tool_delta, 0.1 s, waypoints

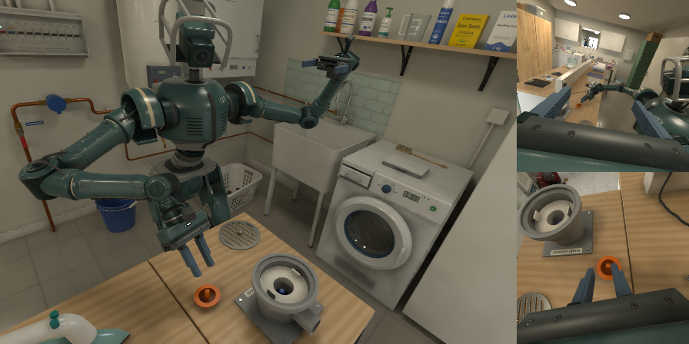R -77 506 437, 51 77 -39, -60 0 -80, 30. L 214 96 925, -67 7 -74, -74 1 67, 110. Base. Camera 595, 5 48 88, 99 -11 0

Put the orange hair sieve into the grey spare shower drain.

R488506505502500499500 L500499500 B500500500
